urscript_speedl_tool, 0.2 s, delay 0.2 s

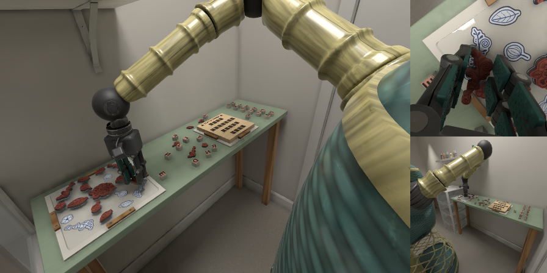R -250 383 446, 0 100 -4, -100 0 8, 28. Base. Camera 453, -4 51 86, 100 8 0

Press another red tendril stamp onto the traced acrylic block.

speedl(in_tool([0.014, -0.003, 0.001, -0.02, 0.04, -0.03]), a=5)
rq_move(252)
set_base([0.000, 0.000, 0.00])
